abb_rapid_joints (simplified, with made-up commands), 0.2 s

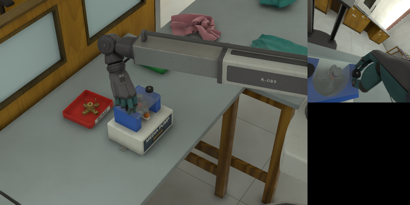R joints -13 87 266 28 -112 -131, 672 221 176, 0 1 -100, -86 52 0, 29, tips 15 25 122, 24 69 123, 6 69 123, -8 31 78, -19 32 70. Torso joints 697. Base. Camera -128 1194 1337, 43 -60 -67, -82 -57 -2
MoveAbsJ [-13.5,87.0,266.2,27.5,-112.4,-130.7], v10, fine, tool0;
g_MoveTo 29.3;
Set_thumb [14.8,24.7,121.5];
Set_index [24.0,69.2,122.9];
Set_middle [6.4,68.9,122.9];
Set_ring [-8.4,31.3,77.8];
Set_little [-18.5,32.5,70.4];
Set_torso [696.7];
Set_base [0.0,0.0,0.0];

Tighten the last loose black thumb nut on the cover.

MoveAbsJ [-13.6,86.9,268.1,27.2,-112.8,-131.1], v40, fine, tool0;
g_MoveTo 22.9;
Set_thumb [14.8,27.2,121.6];
Set_index [24.0,65.2,122.9];
Set_middle [6.5,63.9,123.0];
Set_ring [-8.5,30.5,76.7];
Set_little [-18.2,32.7,71.0];
